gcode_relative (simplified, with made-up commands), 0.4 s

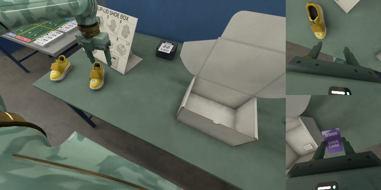R 466 -351 167, 9 -3 -100, -23 -97 1, 52. L 446 369 178, -4 -1 -100, 18 -98 0, 71. Base. Head 25 55. Camera 156 30 502, 52 24 -82, 42 -91 0

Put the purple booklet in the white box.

T1 G91 G1 X22.7 Y83.6 Z-3.7 A0.0 B0.2 C4.3 S48.7
T2 G91 G1 X-3.4 Y86.3 Z-15.1 A-0.1 B-0.6 C1.3 S71.0
